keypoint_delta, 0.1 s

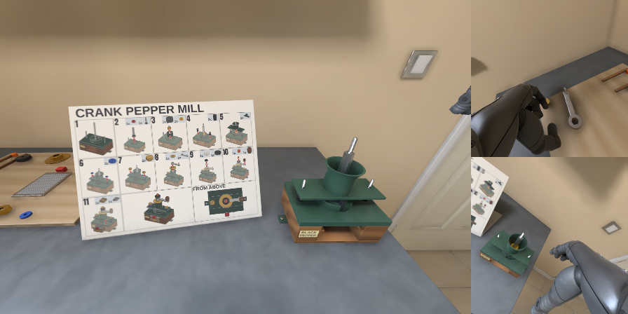R 323 62 185, 0 100 0, 0 0 100, 96, tips 15 -12 123, 21 106 124, 4 106 125, -13 107 122, -28 104 102. L -808 272 302, 0 94 34, 100 0 0, 17, tips 17 -24 106, 17 -70 108, 6 -44 74, -10 -40 66, -21 -39 60. Base. Head 0 17. Camera 367, 0 52 86, 100 0 0

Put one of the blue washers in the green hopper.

R501500500499500500499500500t500500500 L499511498496499500505499500t500500500i500501500m500500500r500500500l500500500 E500501
